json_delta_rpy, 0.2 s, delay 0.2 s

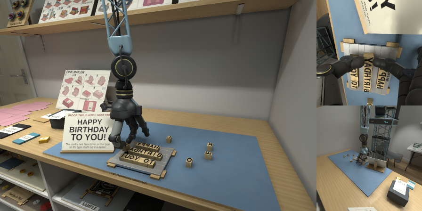R 500 79 51, -12 1 -99, 98 -15 -12, 16, tips 0 -22 158, 30 113 166, 0 17 160, -30 114 166. Camera 16 -167 374, 92 22 -31, 23 -97 -3

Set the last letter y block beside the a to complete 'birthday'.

{"arm": {"position": {"x": -0.5, "y": -3.7, "z": -1.6}, "grip": 0.01}}
